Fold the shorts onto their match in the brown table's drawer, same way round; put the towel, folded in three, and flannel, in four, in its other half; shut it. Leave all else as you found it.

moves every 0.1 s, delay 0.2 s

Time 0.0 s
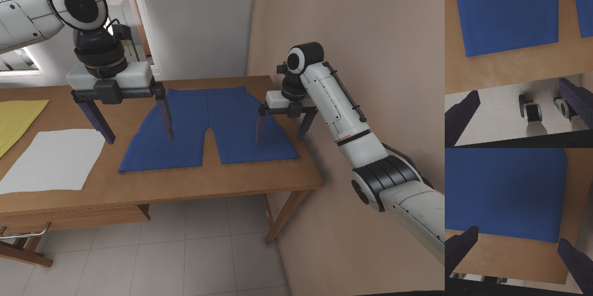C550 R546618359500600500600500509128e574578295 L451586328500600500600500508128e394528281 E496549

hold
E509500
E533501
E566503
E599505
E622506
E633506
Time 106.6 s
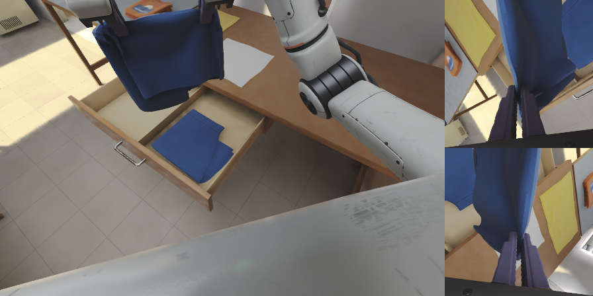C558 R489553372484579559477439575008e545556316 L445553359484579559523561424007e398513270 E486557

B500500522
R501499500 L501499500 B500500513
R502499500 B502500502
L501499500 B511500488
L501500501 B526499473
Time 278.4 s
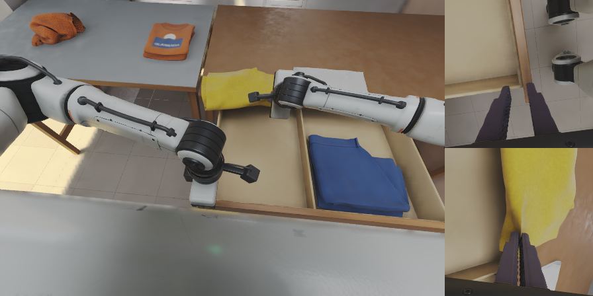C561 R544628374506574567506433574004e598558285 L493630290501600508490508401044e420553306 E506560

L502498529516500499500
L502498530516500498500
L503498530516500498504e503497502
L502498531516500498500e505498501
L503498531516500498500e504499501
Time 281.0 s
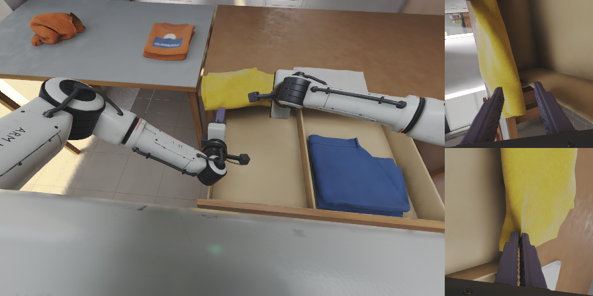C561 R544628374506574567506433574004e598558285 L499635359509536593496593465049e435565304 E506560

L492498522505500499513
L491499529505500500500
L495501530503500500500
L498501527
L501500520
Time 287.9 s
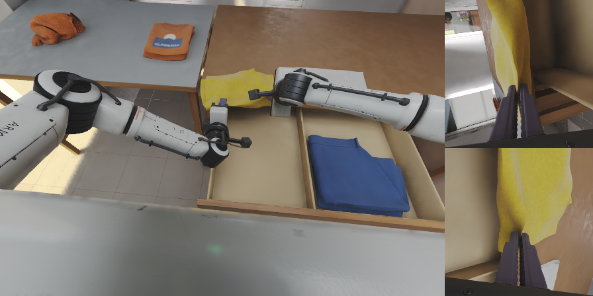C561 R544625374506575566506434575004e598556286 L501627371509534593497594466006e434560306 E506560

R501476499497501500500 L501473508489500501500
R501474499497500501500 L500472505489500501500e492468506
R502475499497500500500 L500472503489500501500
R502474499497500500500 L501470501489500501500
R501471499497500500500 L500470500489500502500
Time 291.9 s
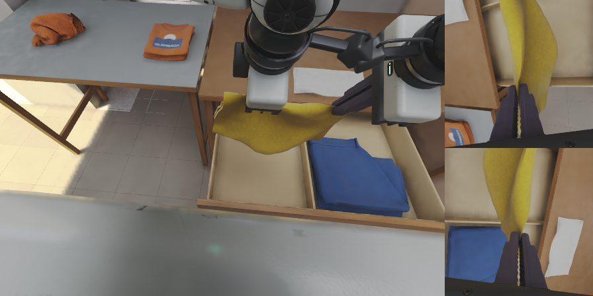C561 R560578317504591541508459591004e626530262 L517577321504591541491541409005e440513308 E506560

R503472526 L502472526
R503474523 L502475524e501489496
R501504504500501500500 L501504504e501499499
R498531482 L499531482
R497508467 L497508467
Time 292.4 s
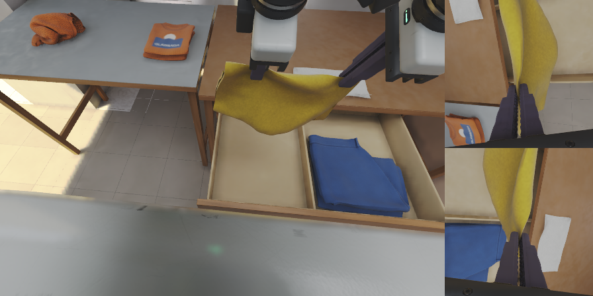C561 R561572325504591540509459591004e624527266 L517571329504591540491540409005e440509307 E506560

R496474466 L496473466
R499492490e502493497 L498492490
R502526519 L502526519
R505509538 L504509538
R504475535 L504475535
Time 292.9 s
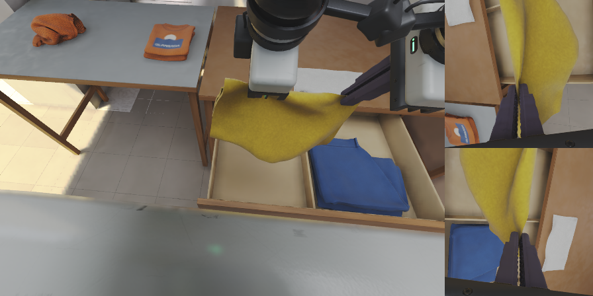C560 R561575320504591540509459591004e626529264 L517573323504591541491541409005e440511308 E506560

R500491504 L500491505
R497524475 L497525475e501505501
R497507464 L496507464
R497474468 L497473468
R498492492 L498492493
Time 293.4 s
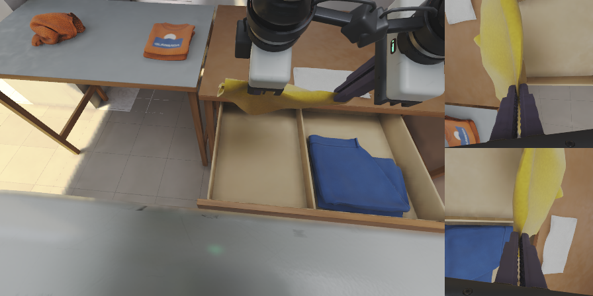C561 R560574319504591542509458590004e625529263 L517572323504591541491542409005e439510307 E506560

R502527520e500510503 L502528520
R504518536 L504519535
R504489532 L504489531
R500489506 L500489506
R498508483 L498509483
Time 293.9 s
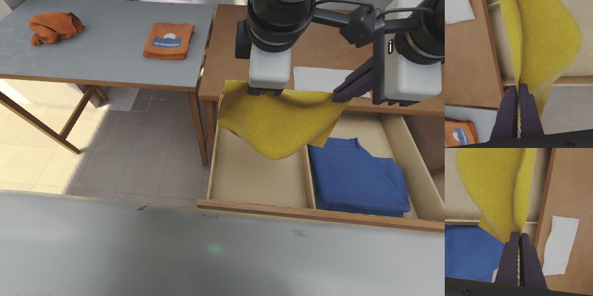C561 R561573326504592540509460591004e624528266 L517572330504592540491540409005e440511307 E506560

R498517475 L497517475
R498513477 L497514477
R498507487 L498507487
R499502496
L500500500
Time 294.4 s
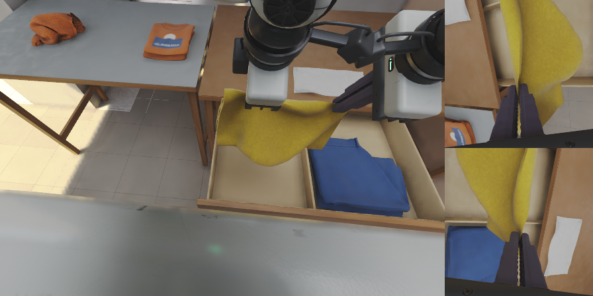C560 R560578317504591541509459591004e626530262 L516577321504591541491541409005e440513308 E506560

hold
L500500499
hold
hold
hold
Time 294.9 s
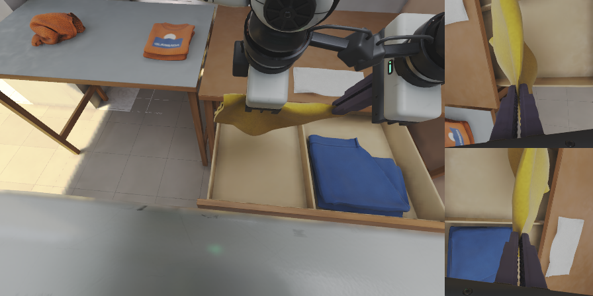C561 R560578317504591541509459591004e626530262 L516577321504591541491541409005e440513308 E506560

hold
hold
hold
hold
hold
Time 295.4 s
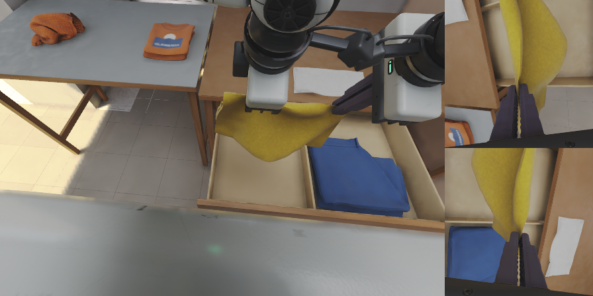C561 R560578317504591541509459591004e626530262 L516577321504591540491541409005e440513308 E506560

hold
hold
hold
hold
hold
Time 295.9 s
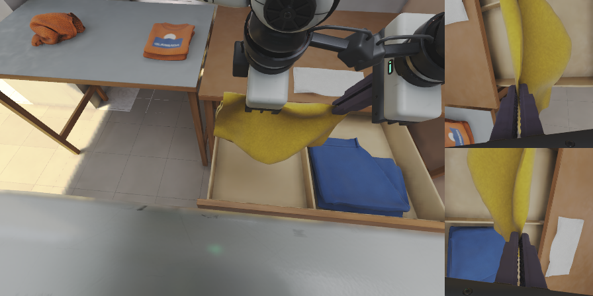C561 R560578317504591541509459591004e626530262 L516577321504591541491541409005e440513308 E506560

hold
hold
hold
hold
hold
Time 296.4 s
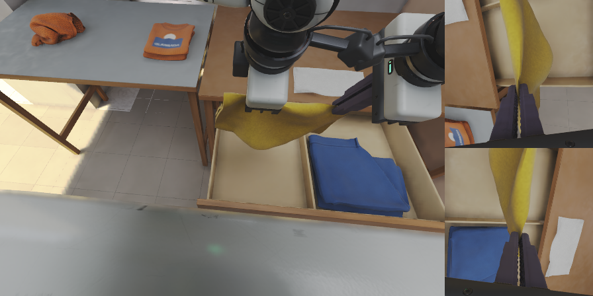C561 R560578317504591541509459591004e626530262 L516577321504591541491541409005e440513308 E506560

hold
hold
hold
hold
hold
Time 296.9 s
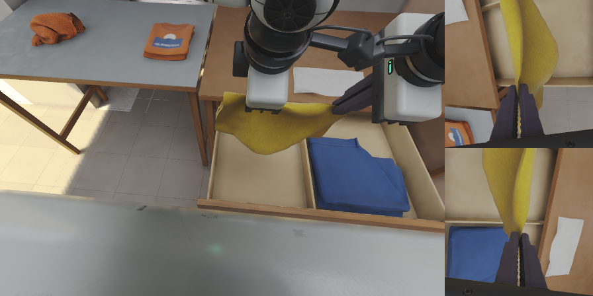C561 R560578317504591541509459591004e626530262 L516577321504591541491541409005e440513308 E506560

hold
hold
hold
hold
hold
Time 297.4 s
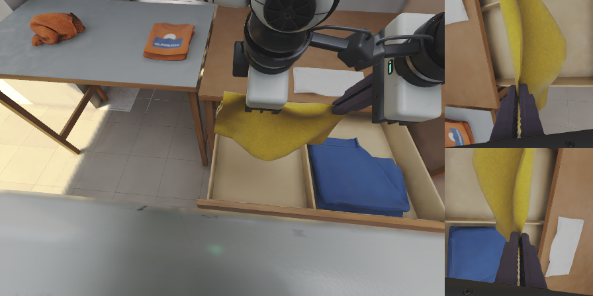C561 R560578317504591541509459591004e626530262 L516577321504591541491541409005e440513308 E506560

hold
hold
hold
hold
hold
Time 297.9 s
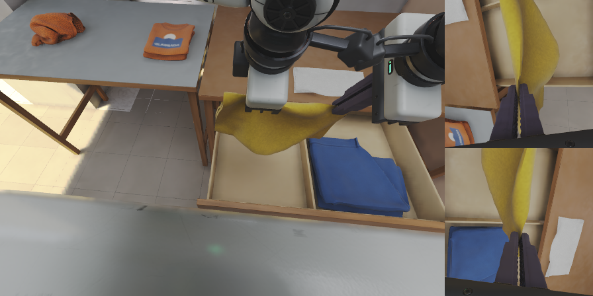C561 R560578317504591541509459591004e626530262 L516577321504591541491541409005e440513308 E506560

hold
hold
hold
hold
hold
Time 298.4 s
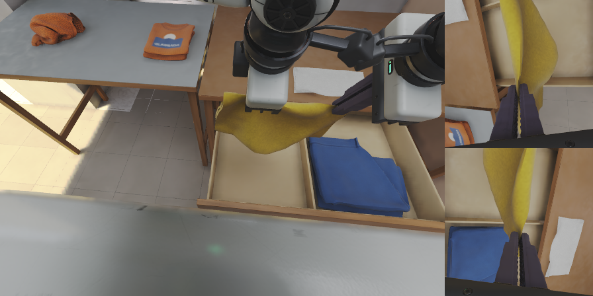C561 R560578317504591541509459591004e626530262 L516577321504591541491541409005e440513308 E506560

hold
hold
hold
hold
hold
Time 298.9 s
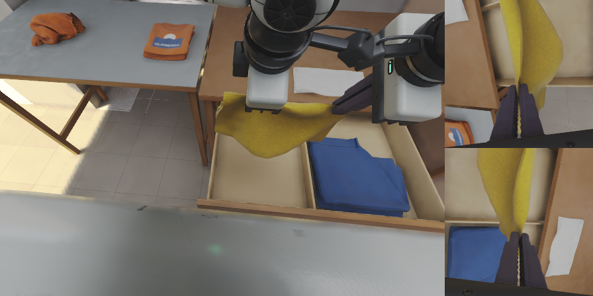C561 R560578317504591541509459591004e626530262 L516577321504591541491541409005e440513308 E506560

hold
R500495506502500500500 L500495507501500500500
R499489513504500500500 L499489514504500500500e498491497
R498482523507500499500 L498482523508499499500
R498476531510500499500 L498477531510499499500
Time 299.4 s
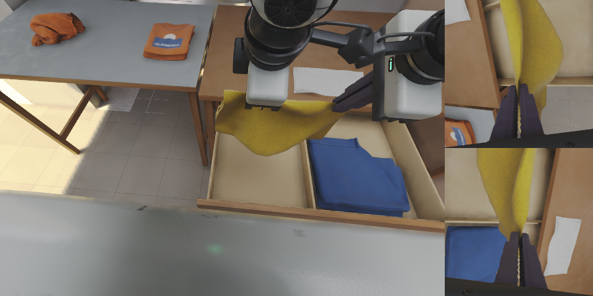C561 R560576320504590543509457590004e626530263 L516575324504590543491543410005e439511307 E506560

R498473536512500499500e494491508 L498475537512500499500
R498474538513499499500 L498475539513500499500
R497477538514499499500 L498477539513500499500
R497479539514500499500 L497480540513500499500
R497483540513500499500 L497484541514500498500
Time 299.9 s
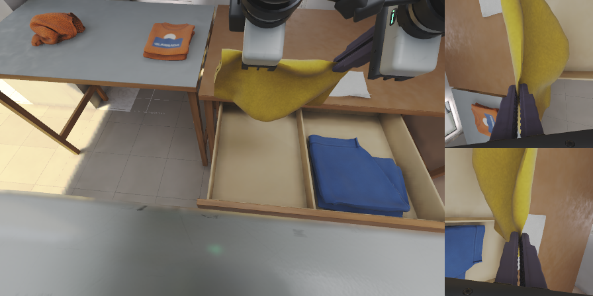C561 R559563339505579561507439579004e622527268 L515562343505579561493561421005e437506306 E506560

R497487540513500499500 L497487541514500498500
R497492540513500499500 L497492541513500499500e495501500
R496495541513500499500 L496494541512500499500
R495496542512500499500e491505511 L496495542512500499500
R495497543512500499500e489504512 L495496543511501499500
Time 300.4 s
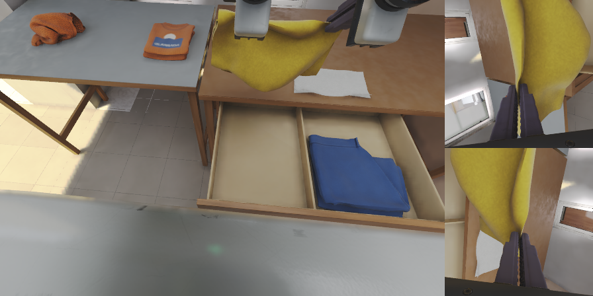C561 R557556361507563577506423563004e617529274 L513556366506563577494578437005e434507306 E506560

R495497543512500499500 L495497543511501498500
R495497543512500499500 L495496543512500498500
R495496543512500499500 L495497543512500499500
R496497543512500499500 L497497542512500499500e505510503
R498498542511500499500 L498497542511500499500
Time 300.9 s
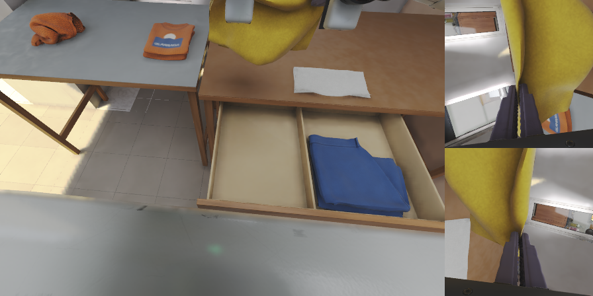C561 R554554384508546588504411546004e609532282 L510554389507546588495589454005e434513308 E506560

R499499542510499499500 L499498542510500499500
R500503546509499499500 L500503545509501499500
R500508548508500499500 L501507548508501499500
R500513543507500500500e474512514 L501513543506500499500
R501517533506500500500e478511511 L501517533506500499500
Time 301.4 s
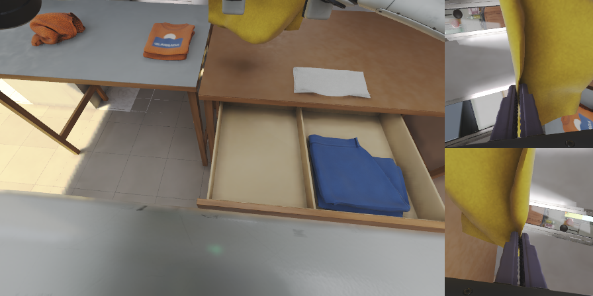C561 R553555409509531595502405531004e598538290 L509555414508531595496595470005e441522310 E506560

R501523517504500500500 L501523517
R500532504 L501530504e507517500
R499538497 L501537497
R500544494500500500500 L500544494
R500545493499500500500 L499545492499500499500
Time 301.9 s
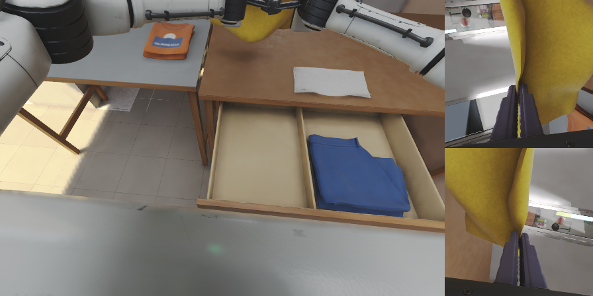C561 R553569417509526596502403525004e592546292 L510569422508526596497597474005e448533310 E506560

R499543491498500500500 L499542490498500500500
R498540487498500500500 L498540487498500500500
R498538483498500500500e503516493 L498539484498500500500e497515498
R499536481498500501500e505514492 L497537481498500500500e496512499
R498534479 L498534479498500500500
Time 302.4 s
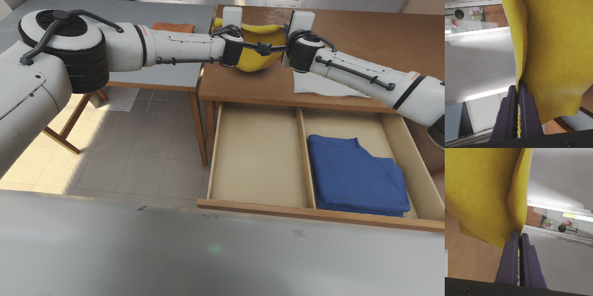C561 R553592411509529595502404529004e592558289 L509592416509529595497596471005e447544310 E506560

R497533476499500500500 L497533475
R497532473498500500500 L497531473499500500500
R497530470 L496529471499500500500
R496529469499500500500 L497528469498500501500
R497528469499500500500e507513488 L496528469e495510498
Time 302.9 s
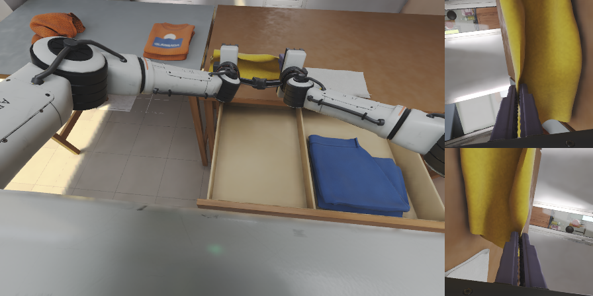C561 R551610397508532595503405531004e596567282 L507610402509531594497595469005e443552308 E506560

R497527469499500500500e507511489 L496527469499499500500
R497526468499500500500 L497526468
R496524468499500500500 L497524468499500500500
R497520472499501500500 L496520472499500500500
R497516477 L497516477
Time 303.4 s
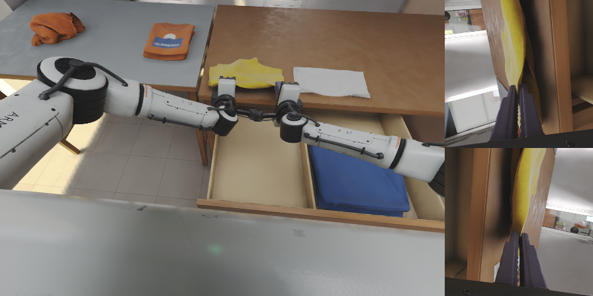C561 R549624380508533594503406533004e600574275 L506624385509534594497594467005e439559307 E506560

R498511484499500500500 L498512483
R499507490 L499507490499500500500
R500503495 L500503495
hold
L500500500
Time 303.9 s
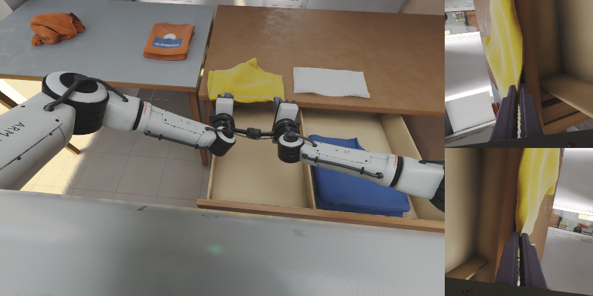C561 R549629372508534594503406534004e601577272 L505629377509535593497594466005e438563305 E506560

hold
L500500501500500500520
hold
L501500501501500500540
L502502500501500500540
L501505499500500500540
L501504499500500500524
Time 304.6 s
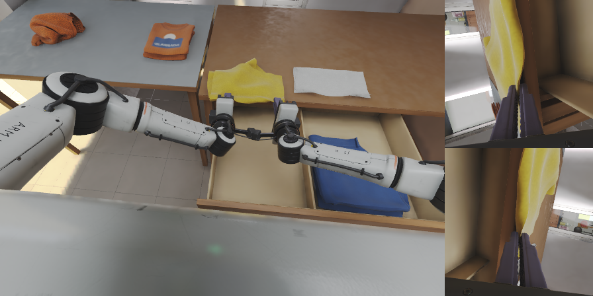C561 R549630372508534594503406534004e601577272 L505629377508534594497594466015e439563305 E506560

L503502499e504499500
L505501497e505499500
L505500496e504499500
L503501496
hold
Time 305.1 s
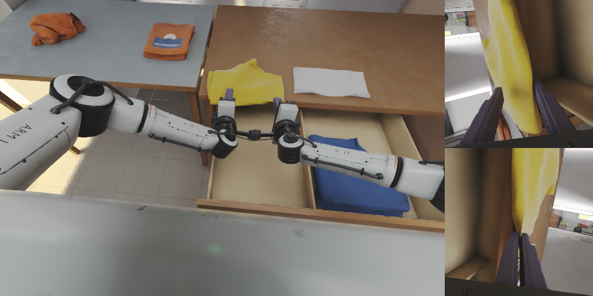C561 R549630372508534594503406534004e601577272 L506631376508534594497594466050e441564305 E506560

L500500500
hold
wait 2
L496500501499501500500
L491500501499501500494
L489500501
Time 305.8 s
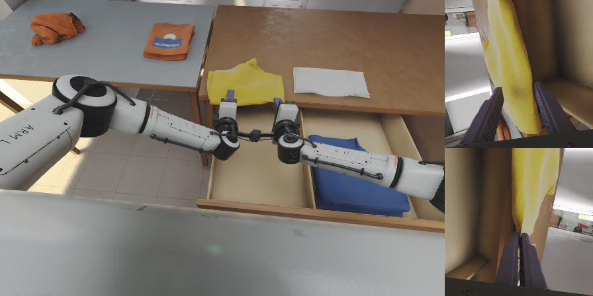C561 R549630372508534594503406534004e601577271 L507631375509534594497594466050e440563305 E506560

L491500501500500500484
L495500501
L498501500500500500486
L500501498
L500500497500500500490
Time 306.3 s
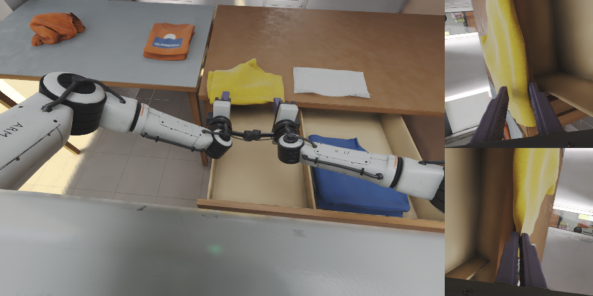C561 R549630372508534594503406534004e601577272 L503631376509535593497594466025e437563305 E506560

L499499498500500500491
L500499498500500500494
L500500498
L500500498500500500493
L500499498
